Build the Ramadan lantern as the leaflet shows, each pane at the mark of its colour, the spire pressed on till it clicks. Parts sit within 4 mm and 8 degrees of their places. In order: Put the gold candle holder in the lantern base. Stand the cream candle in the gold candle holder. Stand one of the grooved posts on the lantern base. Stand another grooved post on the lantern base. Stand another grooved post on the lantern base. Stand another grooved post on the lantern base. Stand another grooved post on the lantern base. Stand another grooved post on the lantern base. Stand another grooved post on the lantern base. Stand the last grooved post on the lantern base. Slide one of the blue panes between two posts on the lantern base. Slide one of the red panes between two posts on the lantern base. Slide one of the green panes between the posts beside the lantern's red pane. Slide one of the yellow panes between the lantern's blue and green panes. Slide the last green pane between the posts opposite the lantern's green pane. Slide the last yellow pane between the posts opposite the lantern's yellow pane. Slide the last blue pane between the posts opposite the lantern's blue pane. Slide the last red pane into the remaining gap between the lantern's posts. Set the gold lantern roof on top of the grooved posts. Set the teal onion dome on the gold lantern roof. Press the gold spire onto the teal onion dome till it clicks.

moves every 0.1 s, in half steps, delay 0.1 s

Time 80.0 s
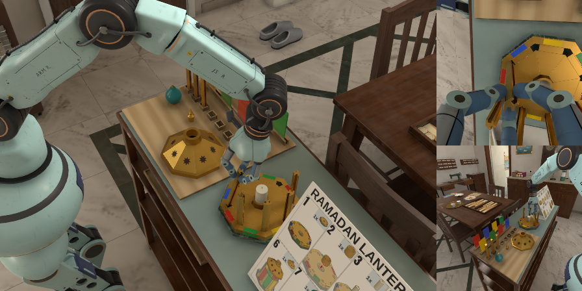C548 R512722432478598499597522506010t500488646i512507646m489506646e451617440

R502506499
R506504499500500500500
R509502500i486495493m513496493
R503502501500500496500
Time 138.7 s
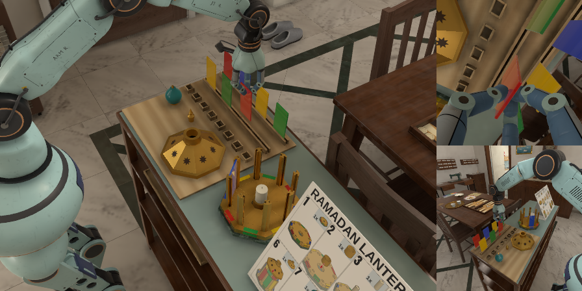C548 R521718507500600500587500550001t500490647i507505646m495505646e447620473

R538428396500504500500
R540438388
R541446386498504501500
R542450383498504501500
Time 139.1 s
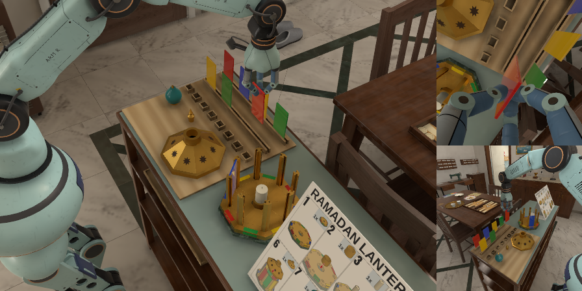C548 R529703484500600501588500548001t500490647i507505646m495505646e448616462

R541456381500504500500
R542464383499504498500
R540472391t500515492m512489491
R536478402498502501500
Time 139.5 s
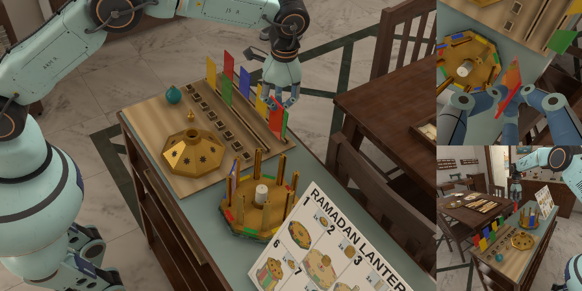C548 R537694462500600501589499545001t500490647i507505646m495505646e451618453

R527490424498502501500
R521500443499502498500
R513506464
R507512479
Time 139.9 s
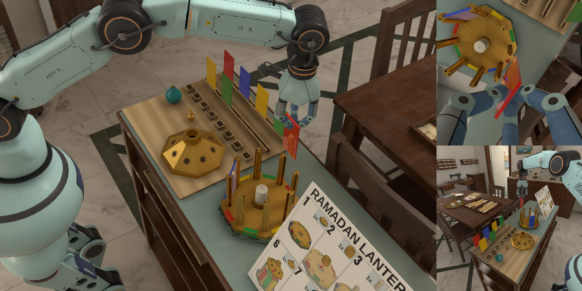C548 R543692444500600500590500544001t500490647i507505646m495505646e456624445

R504514491
R501512497
R500508500
hold
